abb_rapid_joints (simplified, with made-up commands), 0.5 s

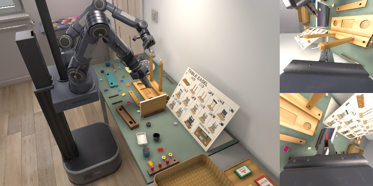R joints 29 21 26 130 81 -48 40, 417 -346 177, 38 -43 -82, 42 -71 57, 12. L joints -19 56 1 71 37 49 -4, 561 -136 243, 0 -76 -64, 0 64 -76, 2. Torso joints 572. Base. Camera -22 -1257 911, 31 73 -62, 91 -41 -4
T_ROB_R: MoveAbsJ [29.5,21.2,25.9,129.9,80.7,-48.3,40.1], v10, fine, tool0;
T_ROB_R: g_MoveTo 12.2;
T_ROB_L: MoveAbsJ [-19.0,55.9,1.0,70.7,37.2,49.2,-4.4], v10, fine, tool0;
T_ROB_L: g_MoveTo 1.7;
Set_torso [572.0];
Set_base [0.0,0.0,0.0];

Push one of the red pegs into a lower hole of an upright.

T_ROB_R: MoveAbsJ [10.0,54.0,27.2,132.1,56.6,-82.1,92.5], v400, fine, tool0;
T_ROB_R: g_MoveTo 0.0;
T_ROB_L: MoveAbsJ [-19.0,55.9,1.0,70.8,37.3,49.1,-4.5], v10, fine, tool0;
T_ROB_L: g_MoveTo 5.8;
Set_torso [572.9];
